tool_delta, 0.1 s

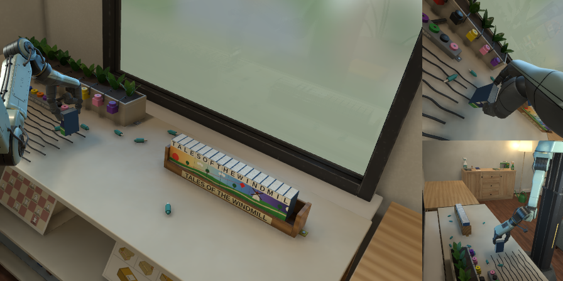R -401 708 1255, 21 97 -15, 62 -1 79, 32, tips 20 22 148, 20 92 150, 8 53 82, -13 49 74. Base. Camera 1591, 6 52 85, 99 -12 0

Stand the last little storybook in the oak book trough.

R458509478500500500485t501521496i502479496m500500497r500500498 B500500500
